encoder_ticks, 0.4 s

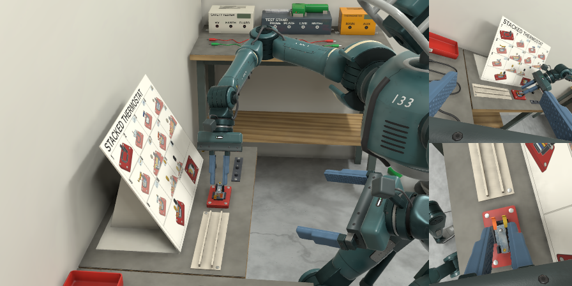R joints 102 58 -110 112 -78 49 -20, 460 -164 56, 18 46 -87, 93 -37 0, 20. L joints 22 36 33 122 -83 91 2, 414 292 269, 60 -77 -23, -67 -64 37, 110. Torso joints 295. Base. Camera 757 943 754, -22 -86 -46, -96 26 -2
3203,2706,791,3321,1158,2610,1820,20,2295,2458,2418,3437,1106,3078,2069,110,295,0,0,2048

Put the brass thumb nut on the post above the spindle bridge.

3283,2782,775,3295,1199,2774,1732,26,2295,2459,2417,3437,1106,3078,2070,110,295,0,0,2048
